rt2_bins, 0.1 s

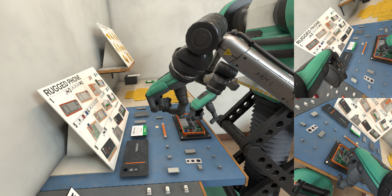R 253 15 28, -13 2 -99, 99 -5 -13, 36, tips 15 12 112, 15 83 115, 7 44 74, -10 40 66, -22 39 59. L 401 199 169, -10 -12 -99, -75 66 -1, 0, tips 18 -39 106, 19 -51 107, 7 -44 68, -9 -41 61, -21 -40 55. Base. Camera 450 574 349, 3 -95 -32, -100 0 -8

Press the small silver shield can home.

0 128 127 132 128 128 128 150 128 128 128 128 128 128 128 128 128 128 128 128 128 128 128 128 128 128 128 128 128 255 128 128 128 128 128 128 128 128 128 128 128 128 128 128 128 128 128 128
